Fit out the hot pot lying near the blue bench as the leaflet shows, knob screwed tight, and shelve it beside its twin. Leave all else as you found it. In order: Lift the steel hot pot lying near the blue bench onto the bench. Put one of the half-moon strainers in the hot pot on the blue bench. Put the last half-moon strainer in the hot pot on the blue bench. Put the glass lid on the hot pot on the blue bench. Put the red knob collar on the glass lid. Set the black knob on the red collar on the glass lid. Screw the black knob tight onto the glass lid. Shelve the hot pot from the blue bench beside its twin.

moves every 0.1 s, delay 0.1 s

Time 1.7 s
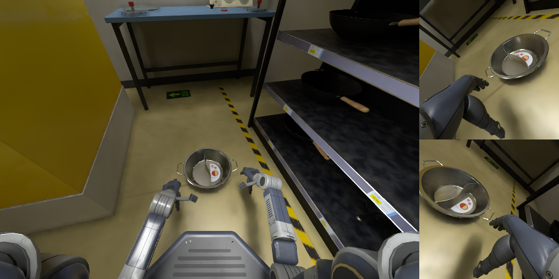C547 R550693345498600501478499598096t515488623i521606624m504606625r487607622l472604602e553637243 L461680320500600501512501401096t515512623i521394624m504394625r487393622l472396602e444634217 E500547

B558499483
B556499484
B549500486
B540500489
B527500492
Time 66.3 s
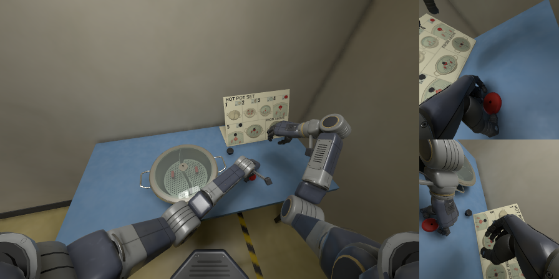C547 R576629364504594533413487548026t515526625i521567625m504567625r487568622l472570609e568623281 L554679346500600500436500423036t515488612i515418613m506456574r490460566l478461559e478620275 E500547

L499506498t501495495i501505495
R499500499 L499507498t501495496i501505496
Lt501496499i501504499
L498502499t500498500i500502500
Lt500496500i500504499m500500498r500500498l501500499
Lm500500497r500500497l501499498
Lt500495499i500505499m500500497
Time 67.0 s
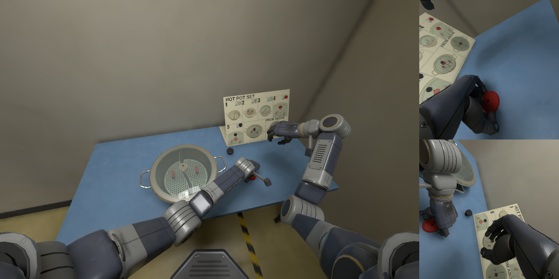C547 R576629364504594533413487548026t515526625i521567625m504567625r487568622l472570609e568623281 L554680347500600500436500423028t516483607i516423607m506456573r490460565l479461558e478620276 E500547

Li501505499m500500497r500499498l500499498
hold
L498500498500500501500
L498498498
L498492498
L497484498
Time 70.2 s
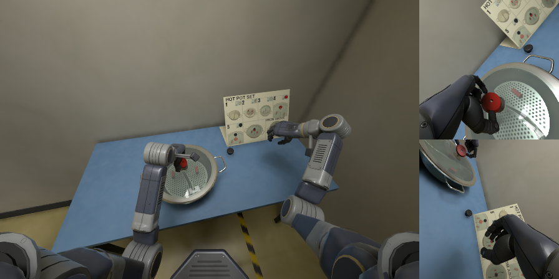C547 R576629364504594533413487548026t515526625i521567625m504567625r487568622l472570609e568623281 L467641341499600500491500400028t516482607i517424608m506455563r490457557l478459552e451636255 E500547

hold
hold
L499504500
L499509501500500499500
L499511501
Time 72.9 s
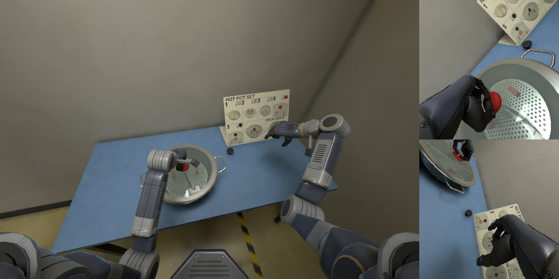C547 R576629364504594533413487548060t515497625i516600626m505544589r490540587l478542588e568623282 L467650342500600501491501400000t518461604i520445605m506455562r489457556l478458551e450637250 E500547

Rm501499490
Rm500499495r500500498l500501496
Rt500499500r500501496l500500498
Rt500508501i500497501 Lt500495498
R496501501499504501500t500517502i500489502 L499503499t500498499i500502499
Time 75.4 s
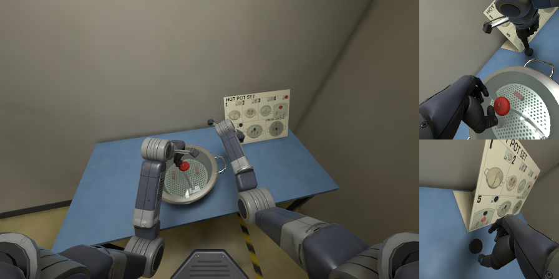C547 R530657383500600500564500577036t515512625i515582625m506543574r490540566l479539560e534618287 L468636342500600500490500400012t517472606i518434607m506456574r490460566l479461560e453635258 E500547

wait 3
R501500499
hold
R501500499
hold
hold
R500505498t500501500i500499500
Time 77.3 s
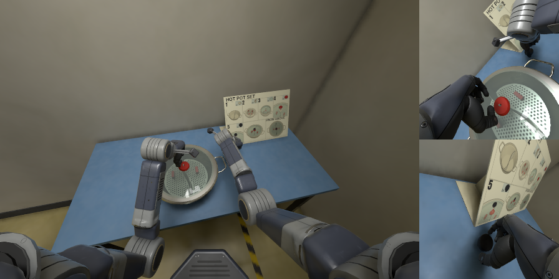C547 R530671383500600500564500577029t515516625i515577626m506543574r490540566l479539560e535618286 L468636342500600500490500400012t517472606i518434607m506456574r490460566l479461560e453635258 E500547

Rt500504500i500495500
R500500499t500504500i500495500
Rt500505500i500495500
R500500499t500502499i500497499
Rt500508498i500492498m500500498r500500498l500500498
Rt501513497i501487497m500500497r500500497l501500497
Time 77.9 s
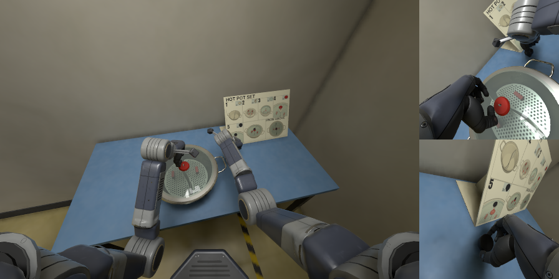C547 R530672384500600500564500577023t515520624i515572625m506543574r490540566l479539560e535618286 L468636342500600500490500400012t517472606i518434607m506456574r490460566l479461560e453635258 E500547

Rt501515497i501486497m500500497r500500497
R500498498i502486497m500500497r500500497l501501497 L500499498t500499500
R500495498m500500497r500500497 L497497493502502499500t500497499i500502499m500500499r500500499l500500499
R500490499m500500497r500500497l500500498 L493495487504505498500t500498500i500501500m500501500r499500500l501500500
R499482498500499500500m500500497r500500497l500500498 L488493476507509497500t500498499i500502499m500500499l500500499
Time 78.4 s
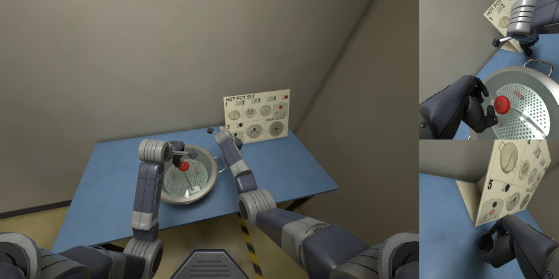C547 R530670383500600500564500577021t515521624i515571625m506543569r490540561l479540555e535619286 L466635339502600503487503401010t517470606i518435607m506457574r490460566l479461559e451635255 E500547

R497474497500497500500 L483493467510513497500t501495498i501505498m500500497r500500497l500499498
R492469493500493500500m500500497r500501497l500501498 L479500461513516496500t500500501i500501500m500500501r501500500l500499500
R486464489500489500500 L478509459515517495500t500498500i500502500m500500499r500500499l501500499
R480461486500485500500m500500497l500501498 L480517462514516495500t499503502i499498502m500500502r500500502l500500501
R477460483500482500500m500501498r499501498 L483521469512514496500
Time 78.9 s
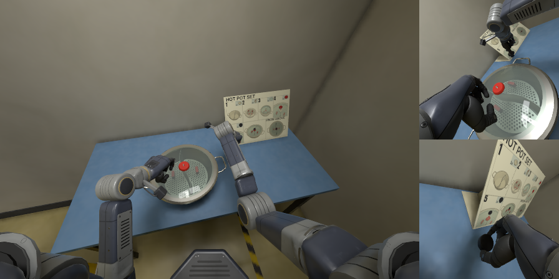C547 R524652380500600500550500586022t515521624i515571625m506544564r491541558l479541552e534621283 L456637321513596525461528412006t517468606i518437607m506457573r490460565l479461558e448635221 E500547

R475461482499480500500 L488518479508510497500t500503501l500500501
R474462482499480500500 L493511487505506498500
R470469480500480501500r500502499l500501499 L498505494503503499500e498496491
R467478478500480501500
R464487474500480500500
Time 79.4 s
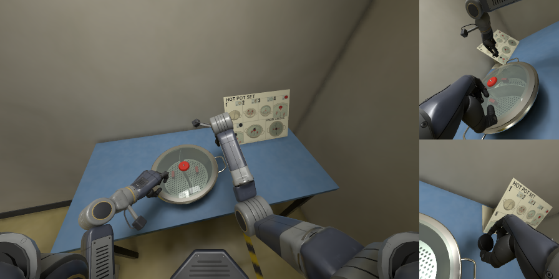C547 R508634369500600500514500599022t515521624i515571625m506544563r490543556l478542551e532622280 L452643315519593532453538420010t517471607i518436608m506457574r490460566l478461559e449631210 E500547

R461494472500480500500
R460498472499481500500
R460500472499481500500
R459500472500481501500
R459499472500481501500
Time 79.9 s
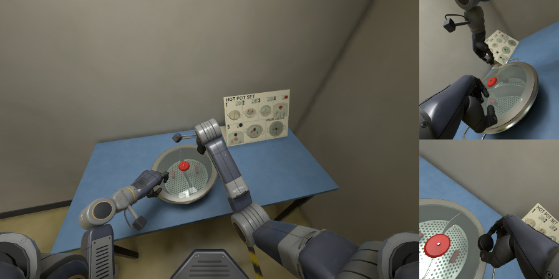C547 R485633353500600500476500597022t515521624i515571625m506544563r490543555l478542550e530625275 L452643315519593532453537420010t517471607i518436608m506457574r490460566l478461559e449631210 E500547

R462499473500482500500
R467499476500484500500
R477500482500488500500
R486500489500493501500
R494500495500497501500
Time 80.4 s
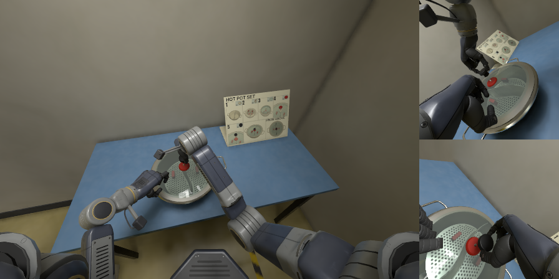C547 R469633343500600500452500588022t515521624i515571625m506544563r490543555l478542550e527625273 L453643315519593532453537420010t517471607i518436608m506457574r490460566l478461559e449631210 E500547

R499499498
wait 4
L501500499
R502499500 L502500499
hold
hold
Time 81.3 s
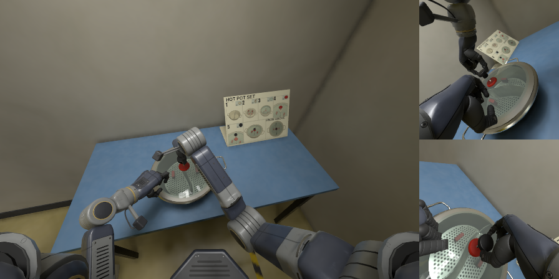C547 R469633342500600500451500587022t515521624i515571625m506544563r490543555l478542550e527625273 L453643315519593532453537420010t517471607i518436608m506457574r490460566l478461559e449631210 E500547

hold
R501503499 L501509499
R502508499 L501518499
R502511500 L501523499
R502511500500499500500 L501523499
R501509499 L501516499
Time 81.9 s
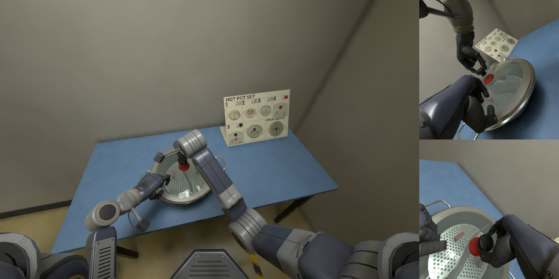C547 R469637343500600500451500587022t515521624i515571625m506544563r490543555l478542550e529626272 L453651315519593532453537420010t517471607i518436608m506457574r490460566l478461559e448630207 E500547

R501506499500500500500 L501508499
R500503499 L501504499
R501502499 L501503499
hold
hold
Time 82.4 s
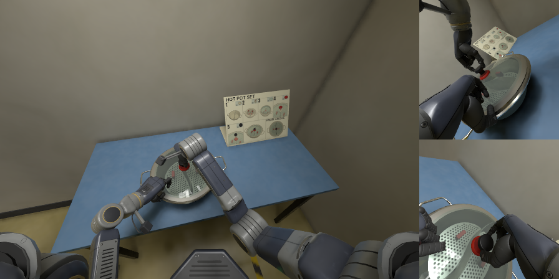C547 R469640343500600500451500587022t515521624i516571625m506544563r490543555l478542550e529627272 L453655315519593532453538420009t517470606i518436608m506457574r490460566l478461559e448630206 E500547

L501502500500501500500
hold
L501502500500500500500
hold
Lt500502502
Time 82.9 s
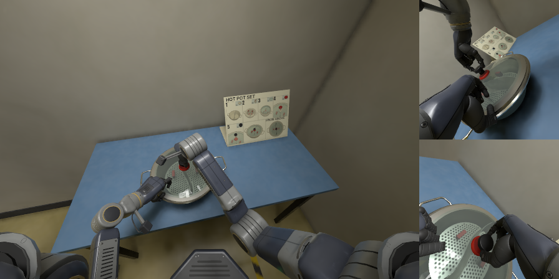C547 R469640343500600500451500587022t515521624i516571625m506544563r490543555l478542550e529627272 L453655315519593532453537420009t517470606i518436608m506457574r490460566l478461559e448630207 E500547

hold
hold
hold
Lt500502502
R500501499500507500500 L500502499
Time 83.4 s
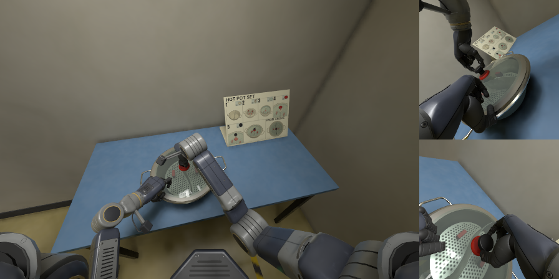C547 R469640343500600500451500587022t515521624i516571625m506544563r490543555l478542550e529627272 L453655315519593532453537420009t518470606i518436608m506457574r490460566l478461559e448630207 E500547

R500501500500527500500t502514498 Lt500503502
R500502500500546500500
R500502500500553499500
R500502500500554499500
R500502500500555500500
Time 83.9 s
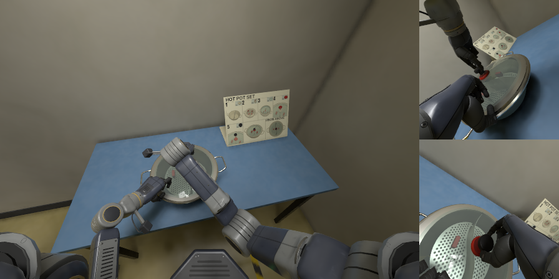C547 R469640343500600499517501599022t514520624i516570625m506544563r490543555l478542550e517621273 L453655315519593532453537420009t517470606i518436608m506457574r490460566l478461559e448630207 E500547

R501502500500554500500
R501502500500551499500t505515497i501488497 Lt500504502
R501501500500547499500t504513498i500490498
R501501499501532500500t501505499i500496499e476467508
R500501499501514500500t500499500i501501500
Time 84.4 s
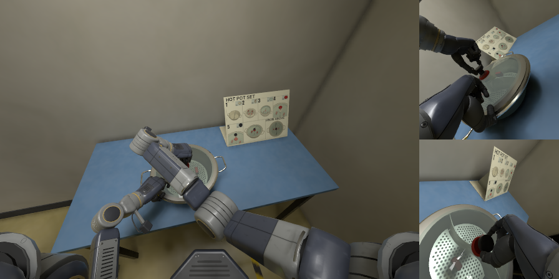C547 R469640343500600499589500545023t513519624i515570625m506544563r490543555l478542550e501601278 L453655315519593532453537420009t517470606i518436608m506457574r490460566l478461559e448630207 E500547

R501501500500489500500t500498500i501502500
R501501500500467500500t501496500i501502500 Lt500504502
R501501499500455500500t500496500i500503500
R501500499500449500500i500504500m500500501
R501499499500445500500t501499500m500499503r500498502l500499502
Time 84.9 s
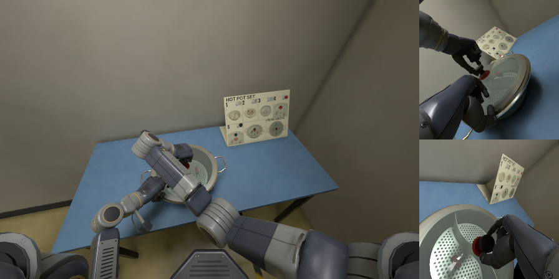C547 R469641343500600499560500580029t513515624i516574625m506544563r490543555l478542550e511617272 L453655315519593532453537420009t517471606i518436608m506457574r490460566l478461559e448630207 E500547

R501499499500444500500t501501500i500502500m500500506r500499504l500499503
R501499499500444500500t501501500m500499507r500498507l501498506
R501499499500444500500t501501500i500501500m500500506l501499503
R501499500500444501500m500500504r500500504
R501500500500443501500m500500503r500500502l500500502
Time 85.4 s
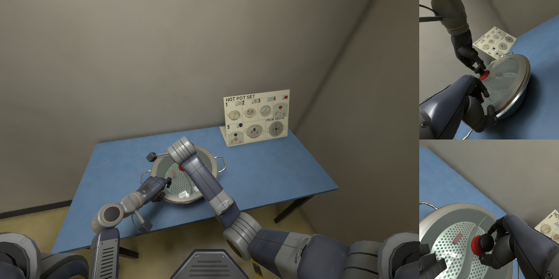C547 R469640343501600499458501591030t514515624i516577625m506543572r490541563l479540556e527627270 L453655315519593532453537420009t517471606i518436608m506457574r490460566l478461559e448630207 E500547

R500499500500443501500i499501500r500500502
R500499500500444501500r500500502
R501499500500444500500r500500502l500500502
R501499500499443500500r500499501
R501499500499445500500t500505500i500496500l501499502 Lt501503501
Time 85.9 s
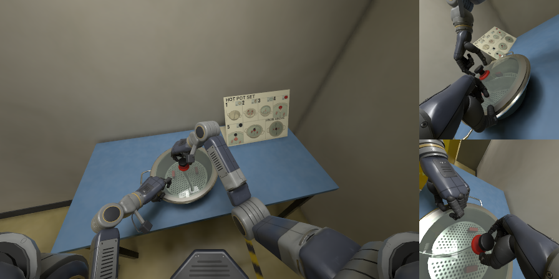C547 R469641343501600501400501505030t515515624i515578625m506543574r490541566l478540558e530617286 L453655315519593532453537420009t517471606i518436608m506457574r490460566l478461559e448630207 E500547

R501499500500449501500
R500498499500455501500t500505500i500496500 Lt500503501
R501498498500470500500t500504500i500501500 Lt500503500
Rt500504500
R501500499500513500500t500504500 Lt500503500
